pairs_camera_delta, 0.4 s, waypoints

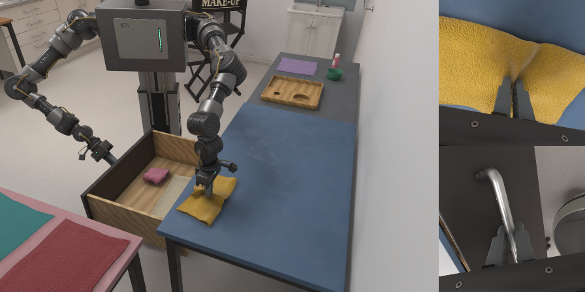R -467 91 1454, 68 71 18, -64 46 62, 12. L -39 170 1155, -2 81 59, -39 53 -75, 5. Base. Camera 1668, 2 -81 -59

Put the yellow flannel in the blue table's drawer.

R: position x=-3 y=+0 z=+0 rotation rx=+0.3 ry=+0.1 rz=+0.2 grip=-12 | L: position x=-11 y=-70 z=-45 rotation rx=-1.1 ry=-0.4 rz=+0.5 grip=-1 | base forward=+0 left=+0 turn_left=+0.0
